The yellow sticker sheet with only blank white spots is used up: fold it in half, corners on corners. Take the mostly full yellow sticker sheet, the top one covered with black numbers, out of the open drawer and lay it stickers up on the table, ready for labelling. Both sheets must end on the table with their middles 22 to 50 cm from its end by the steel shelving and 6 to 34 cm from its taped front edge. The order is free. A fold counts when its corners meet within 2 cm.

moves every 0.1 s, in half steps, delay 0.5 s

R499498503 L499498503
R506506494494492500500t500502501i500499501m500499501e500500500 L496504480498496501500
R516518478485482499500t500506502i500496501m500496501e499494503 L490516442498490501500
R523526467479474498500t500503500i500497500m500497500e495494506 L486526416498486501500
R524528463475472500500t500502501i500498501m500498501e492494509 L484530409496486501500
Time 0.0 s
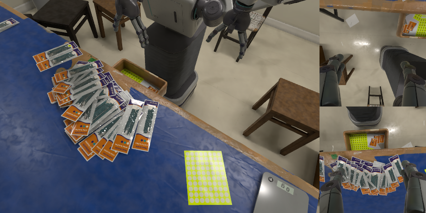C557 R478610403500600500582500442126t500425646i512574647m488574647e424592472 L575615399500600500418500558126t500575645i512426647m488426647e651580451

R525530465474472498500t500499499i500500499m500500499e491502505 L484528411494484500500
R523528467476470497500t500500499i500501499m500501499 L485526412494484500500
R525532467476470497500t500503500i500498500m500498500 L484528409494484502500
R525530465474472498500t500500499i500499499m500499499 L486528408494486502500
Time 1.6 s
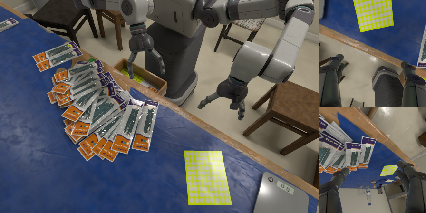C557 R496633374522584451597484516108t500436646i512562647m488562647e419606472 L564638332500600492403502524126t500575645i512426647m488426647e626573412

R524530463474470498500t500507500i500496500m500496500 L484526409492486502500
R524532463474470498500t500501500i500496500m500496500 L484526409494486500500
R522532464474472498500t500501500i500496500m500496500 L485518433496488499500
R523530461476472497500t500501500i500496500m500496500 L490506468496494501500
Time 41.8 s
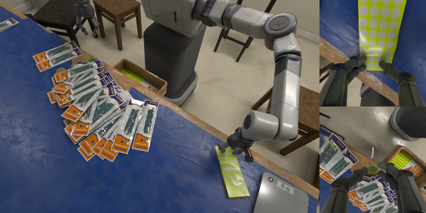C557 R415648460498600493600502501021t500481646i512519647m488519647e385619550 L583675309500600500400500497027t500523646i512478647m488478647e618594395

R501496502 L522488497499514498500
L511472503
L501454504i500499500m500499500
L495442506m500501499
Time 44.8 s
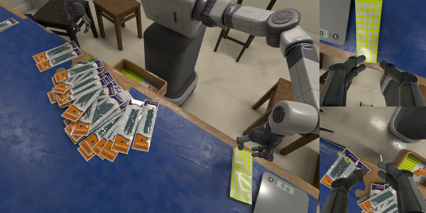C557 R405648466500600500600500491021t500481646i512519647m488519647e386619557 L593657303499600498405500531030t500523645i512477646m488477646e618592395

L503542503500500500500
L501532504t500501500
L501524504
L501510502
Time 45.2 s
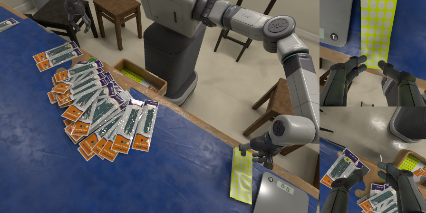C557 R405648467500600500600500491021t500481646i512519647m488519647e386619557 L597667301500600500405500531025t500521645i512479646m488479646e617595394

L501504504
L501488504
L499468504
L499450503
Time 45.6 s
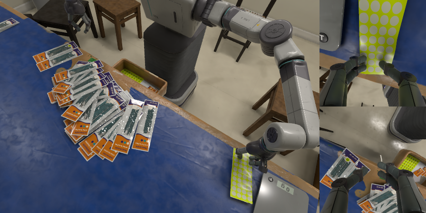C557 R405648466500600500600500491021t500481646i512519647m488519647e386619557 L598675301500600500405500531027t500523645i512478646m488478646e616598392

L497442505
L493444504
L487444504
L480444504
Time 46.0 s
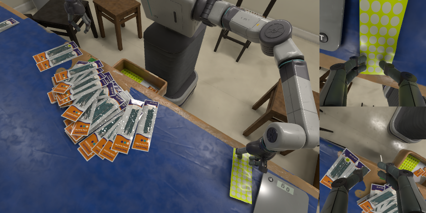C557 R405649466500600500600500491021t500481646i512519647m488519647e386619557 L598673300500600500405500531028t500523645i512478646m488478646e616598393

L480448504
L487464504
hold
hold
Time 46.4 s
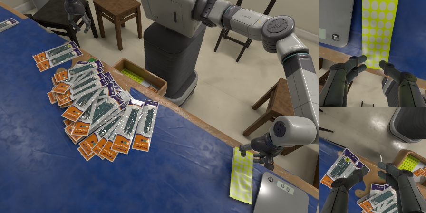C557 R405648467500600500600500491021t500481646i512519647m488519647e386619557 L597663300500600500405500531028t500523645i512478646m488478646e615594393

hold
hold
L508514512
L517532520
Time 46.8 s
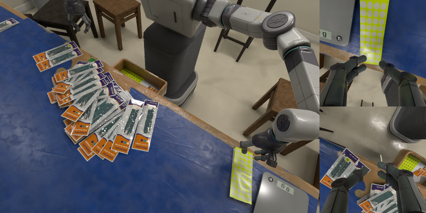C557 R405648467500600500600500491021t500481646i512519647m488519647e386619557 L594656301500600500405500531028t500523645i512478646m488478646e614591394

L524542524
L524540522
L516540518
L511540513
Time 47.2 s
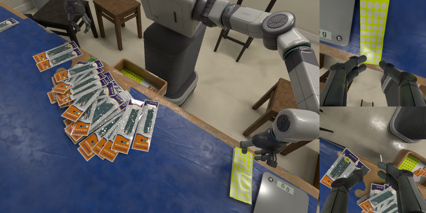C557 R405648466500600500600500491021t500481646i512519647m488519647e386619557 L594657301500600500405500531028t500523645i512478646m488478646e615591394

L505538509
L502534506
L499530504
L499520503
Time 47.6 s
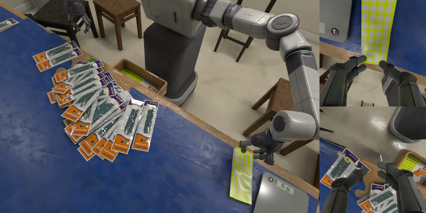C557 R405648467500600500600500491021t500481646i512519647m488519647e386619557 L599665304500600500405500531028t500523645i512478646m488478646e620594396

L501510502
L501502504
L501482504
L501458504e497494499
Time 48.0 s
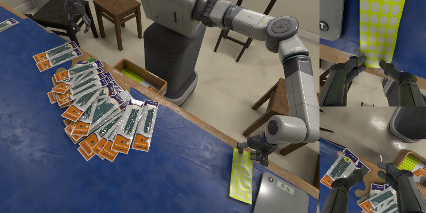C557 R405648466500600500600500491021t500481646i512519647m488519647e386619557 L600674305500600500405500531028t500523645i512478646m488478646e622597396

L494436502e494486500
L485432505e486480496
L471434503e476478489
L460438500
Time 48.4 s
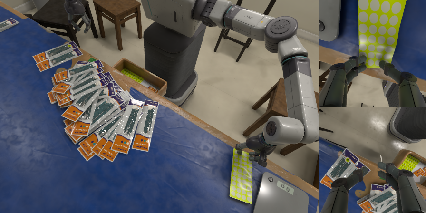C557 R405649467500600500600500491021t500481646i512519647m488519647e386619557 L599675305500600500405500531028t500523645i512478646m488478646e621597396

L458440499
L458444499
L473462500
hold
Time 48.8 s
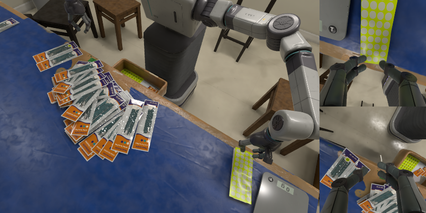C557 R405648467500600500600500491021t500481646i512519647m488519647e386619557 L596662305500600500405500531028t500523645i512478646m488478646e621594397

L501496504
hold
hold
hold
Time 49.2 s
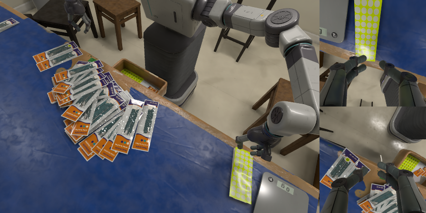C557 R405648466500600500600500491021t500481646i512519647m488519647e386619557 L589653304500600500405500531028t500523645i512478646m488478646e617590396

R499492504 L501490504
R501478504498500501500e503492495 L502476506e487476500
R501460504e507484496 L502456506498500501500e482452504
R502444506e510472493 L500438506e478434505
R502442506498500501500e512472490 L502438508499500503500e475436502
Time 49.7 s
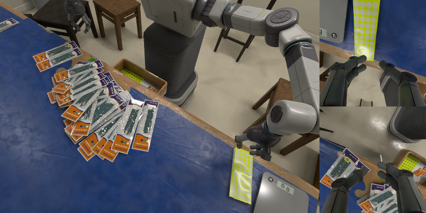C557 R405648467500600500600500491021t500481646i512519647m488519647e386619557 L589652304500600500405500531028t500523645i512478646m488478646e616589395

R501442502e511468488 L499440504e473440500
R500452500e512468490 L499450503e472450498
R498460501e510468493 L499460503e476458497
R499462503e511470494 L501460502e479462498
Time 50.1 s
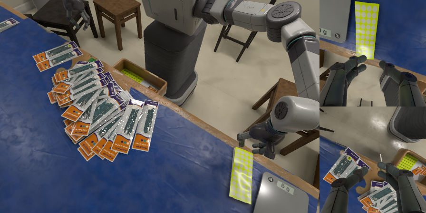C557 R405642467500600499600500491021t500481646i512519647m488519647e387617557 L589646304500600499405500531028t500523645i512478646m488478646e615584396

R499460503e513470494 L501458502e479464498
R501458502500500500500e512468492 L501456504499500498500e476466497
R501458502e513468489 L499456503e474466498
R499460503e514470491 L497460503e472468496
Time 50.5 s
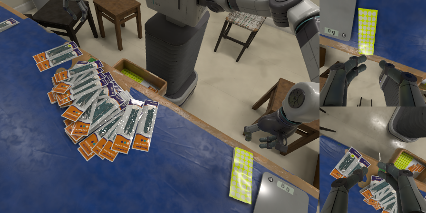C557 R406631467499600499600500491021t500481646i512519647m488519647e390609557 L589635305499600499405499531028t500523645i512478646m488478646e612571398

R498470501502500499500e514474491 L499470503e472476496
R498482501e514484491 L499482503e473486496
R498496501e508502491 L499496503500500500500
hold
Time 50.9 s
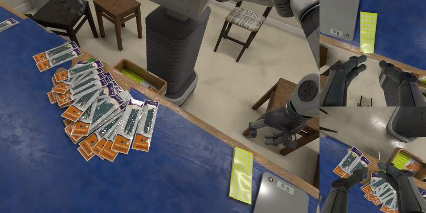C557 R406623467500600499600500491021t500481646i512519647m488519647e392602556 L589626305499600499405500531028t500523645i512478646m488478646e609562398

hold
L499490503500500500500
hold
L502492506
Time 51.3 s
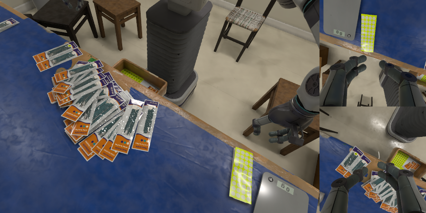C557 R405618467500600500600500491021t500481646i512519647m488519647e395597556 L589622304500600500405500531028t500523645i512478646m488478646e605556398

R501496504 L504492505
L509490503498496501500
L518488503498492501500
L527484504496490501500
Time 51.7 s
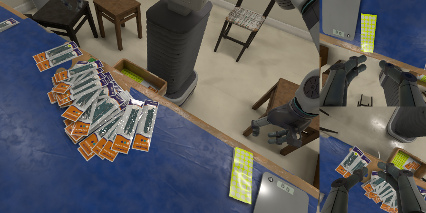C557 R405619466500600500600500491021t500481646i512519647m488519647e395598555 L588623304500600500405500531028t500523645i512478646m488478646e604556398

L535482506496488501500
L542478506496484501500
L548478506497480503500
L555478508495478504500
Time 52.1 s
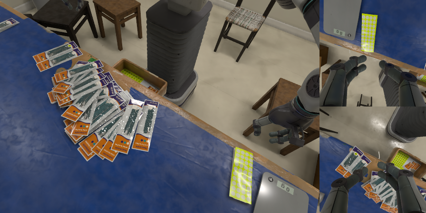C557 R405619466500600500600500491021t500481646i512519647m488519647e395598555 L590622304499600499404500529028t500523645i512478646m488478646e605556398

L562482510495476506500e530488516
L565482513495474506500e533488517
L568486516496470508500
L569492520497468509500
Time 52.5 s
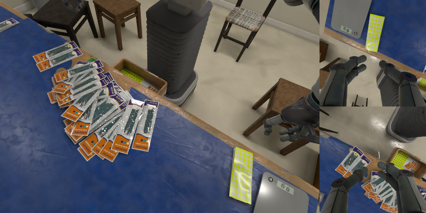C557 R405619467500600500600500491021t500481646i512519647m488519647e395598555 L597619304499600497402499520028t500523645i512478646m488478646e609555400

L572500523497466509500
L567506525499466511500
L562514529500464515500
L556524532501464516500
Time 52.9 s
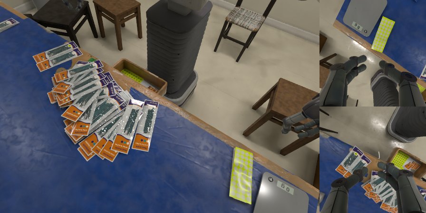C557 R405618466500600500600500491021t500481646i512519647m488519647e395597555 L610616306496600494400496503028t500523645i512478646m488478646e617552404

L546534534504464518500
L536542535504464520500e544524526
L522552535507464521500e539528525
L503556535507468521500e541542523
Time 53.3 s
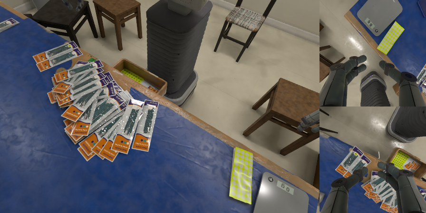C557 R405619466500600500600500491021t500481646i512519647m488519647e395597555 L624617310490599490403488479028t500523645i512478646m488478646e628552410

L486566534510468524500
L465564530510470526500
L445568530511472528500e526562515
L423566529511476528500e519568513
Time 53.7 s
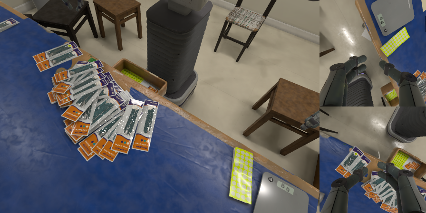C557 R405618466500600500600500491021t500481646i512519647m488519647e395597555 L632626316479597488414476454028t500523645i512478646m488478646e639557416

L403560526513480529500e511570503
L384552524515484529500
L364542522515486529500
L346528524515488529500e483572486
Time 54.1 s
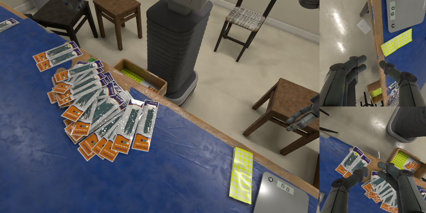C557 R405619466500600500600500491021t500481646i512519647m488519647e395597555 L626642322463592488435465433028t500523645i512478646m488478646e648570422

L338512524515492527500e476556483
L324496528512498525500e464558474
L316494541514504523500e457560470
L317488558511516515500e450552468
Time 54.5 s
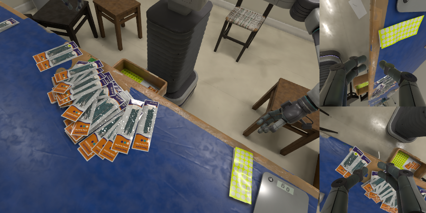C557 R405619467500600500600500491021t500481646i512519647m488519647e395597555 L601654326446584492452461422028t500523645i512478646m488478646e649584422

L324494581508528506500e442546462
L332498599501542496500e435538460
L348500611494550489500e430528459
L359496618489554485500e424520459
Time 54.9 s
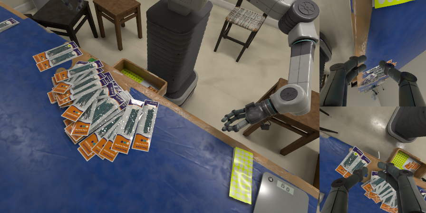C557 R405619466500600500600500491021t500481646i512519647m488519647e395598555 L571655330433574497460461417028t500523645i512478646m488478646e645593419

L380490611484550482500e425512461
L395486605479550481500e423504461
L413486590477546480500e426496465
L423480581473542481500e427488467
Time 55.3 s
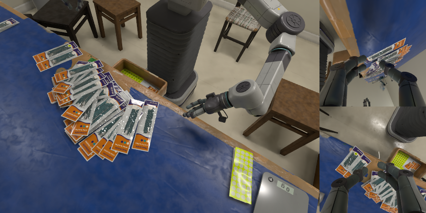C557 R405619466500600500600500491021t500481646i512519647m488519647e395598555 L535655346434573515443464426028t500523645i512478646m488478646e634601412

L434478571471538482500e430484472
L444478562472534484500e433482475
L454476552470530486500e436478478
L461476544470526486500e441474481
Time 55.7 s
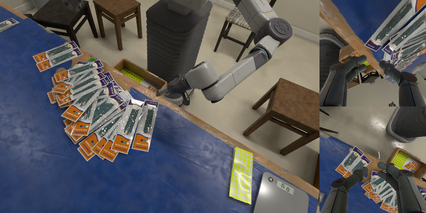C557 R405619467500600500600500491021t500481646i512519647m488519647e395598555 L508654370454585527414467461028t500523645i512478646m488478646e617603402

L469476535470522486500e447474485
L472476530473520488500e450474488
L477478526476518491500e455476491
L483480518479516492500e462478493
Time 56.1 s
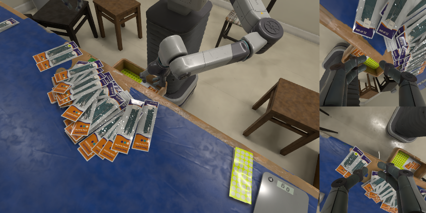C557 R405619467500600500600500491021t500481646i512519647m488519647e395597555 L497650382470593520405472487028t500523645i512478646m488478646e607600398

L486484515481512493500e468482493
L489484512484510495500
L492488509488506495500
L494488506491504499500
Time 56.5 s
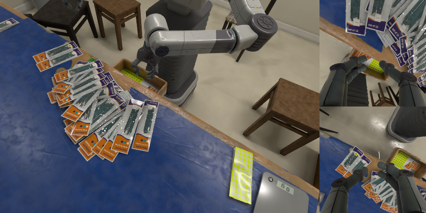C557 R405618467500600500600500491021t500481646i512519647m488519647e395597555 L490646388481598504402480507028t500523645i512478646m488478646e597595394

L499494504496502499500
hold
hold
hold
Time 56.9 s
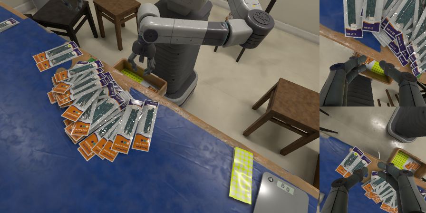C557 R405619467500600500600500491021t500481646i512519647m488519647e395598555 L487644390485599493402487518028t500523645i512478646m488478646e591591393

hold
L502498499
L504500499
hold
L504498501
hold
